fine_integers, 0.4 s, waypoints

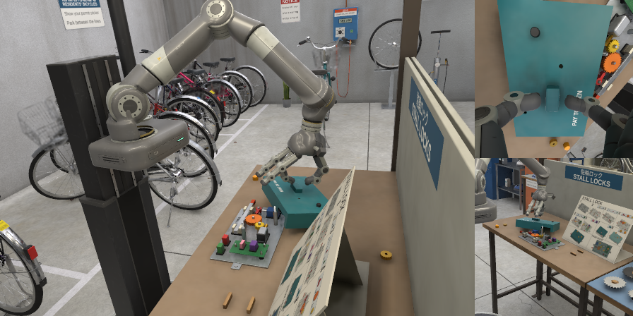R 547 170 96, -18 -15 -97, -75 -61 24, 34, tips 0 -31 158, 30 125 157, 0 26 160, -30 125 156. Base. Camera 874 -759 599, -47 80 -38, 88 47 -10
54733,17046,9578,26390,-12580,-1518,3392,0,-3091,15812,3034,12492,15654,0,2631,15977,-3034,12509,15636,0,0,0

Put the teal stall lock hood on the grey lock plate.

54253,16702,6918,26392,-12578,-1511,3361,0,-2928,15740,3034,12547,15692,0,2721,15967,-3034,12450,15659,6,0,-1
